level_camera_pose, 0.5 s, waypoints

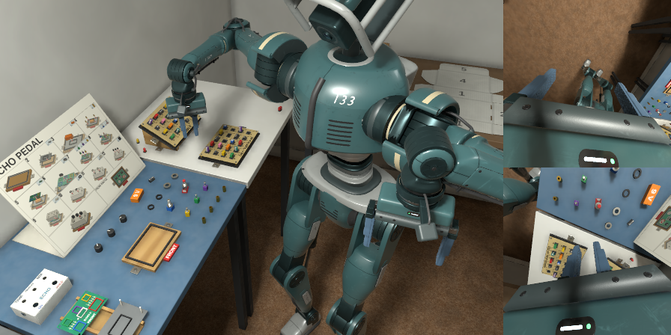R -223 786 1105, -1 100 0, -97 -1 -26, 24. L 236 611 493, 0 100 -1, -93 0 37, 110. Base. Camera 1817, -3 65 76, 100 4 0
R444697526499600500403499474024 L559653373500600499407500537110 B500500500

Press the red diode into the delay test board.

R438702547499600501401499511024
